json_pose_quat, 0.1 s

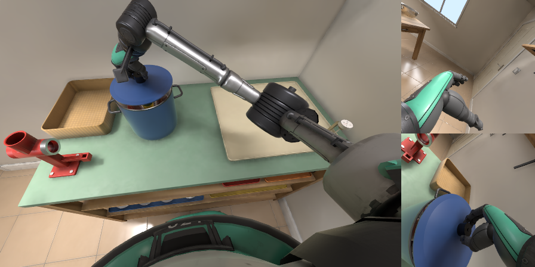R 568 104 247, 40 -20 -89, 44 90 -1, 23, tips 16 28 124, 24 67 126, 7 64 125, -10 42 56, -22 42 51. L 277 613 255, 83 46 -33, 48 -87 -1, 96, tips 15 12 123, 21 -106 124, 4 -106 125, -13 -107 122, -28 -104 102. Base. Camera 105 -13 542, 56 -11 -82, -18 -98 1
{"right": {"position": [0.568, 0.104, 0.247], "rotation": [0.225, 0.220, 0.948, -0.056], "gripper": 0.023, "thumb": [0.016, 0.028, 0.124], "index": [0.024, 0.067, 0.126], "middle": [0.007, 0.064, 0.125], "ring": [-0.010, 0.042, 0.056], "little": [-0.022, 0.042, 0.051]}, "left": {"position": [0.277, 0.613, 0.255], "rotation": [0.149, -0.789, -0.201, -0.561], "gripper": 0.096, "thumb": [0.015, 0.012, 0.123], "index": [0.021, -0.106, 0.124], "middle": [0.004, -0.106, 0.125], "ring": [-0.013, -0.107, 0.122], "little": [-0.028, -0.104, 0.102]}, "base": [0.000, 0.000, 0.000]}

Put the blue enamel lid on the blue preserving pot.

{"right": {"position": [0.567, 0.106, 0.248], "rotation": [0.224, 0.218, 0.949, -0.051], "gripper": 0.008, "thumb": [0.018, 0.059, 0.112], "index": [0.021, 0.047, 0.119], "middle": [0.006, 0.050, 0.119], "ring": [-0.010, 0.043, 0.056], "little": [-0.021, 0.041, 0.051]}, "left": {"position": [0.276, 0.613, 0.256]}}
